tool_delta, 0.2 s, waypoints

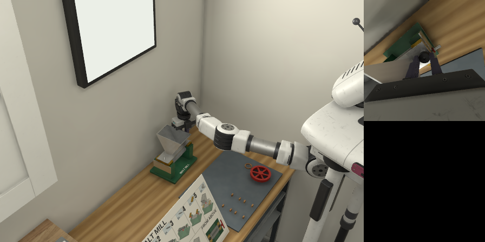R 18 1292 1519, -2 100 -3, 83 3 56, 26. Base. Camera 1432, 1 62 79, 100 -1 0

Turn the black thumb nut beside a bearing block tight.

R500500499500500500515 B500500500
